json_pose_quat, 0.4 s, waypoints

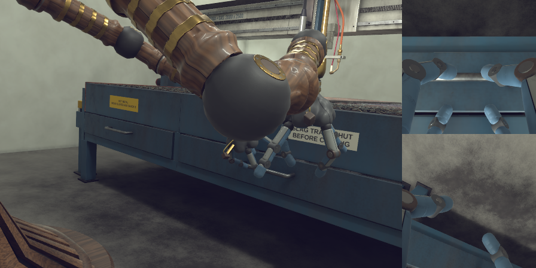R 584 -470 204, 17 0 -98, 25 97 4, 70, tips 0 -45 177, 146 0 157, 0 45 178, -140 0 163. L 881 -119 104, 65 -1 -76, -54 71 -46, 77, tips 0 38 179, 38 0 179, -6 -59 181, -57 -7 181. Camera -198 -849 386, 72 68 -15, 69 -72 7
{"right": {"position": [0.584, -0.470, 0.204], "rotation": [0.086, 0.129, 0.988, 0.011], "gripper": 0.070, "thumb": [0.000, -0.045, 0.177], "index": [0.146, 0.000, 0.157], "middle": [0.000, 0.045, 0.178], "ring": [-0.140, 0.000, 0.163]}, "left": {"position": [0.881, -0.119, 0.104], "rotation": [0.317, -0.357, 0.868, -0.134], "gripper": 0.077, "thumb": [0.000, 0.038, 0.179], "index": [0.038, 0.000, 0.179], "middle": [-0.006, -0.059, 0.181], "ring": [-0.057, -0.007, 0.181]}}

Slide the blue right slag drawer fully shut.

{"right": {"gripper": 0.069, "thumb": [0.000, -0.044, 0.177], "middle": [0.000, 0.044, 0.178], "ring": [-0.146, 0.000, 0.157]}, "left": {"position": [0.828, -0.120, 0.166], "rotation": [0.315, -0.358, 0.869, -0.131], "gripper": 0.057, "middle": [-0.001, -0.039, 0.179], "ring": [-0.039, 0.000, 0.179]}}
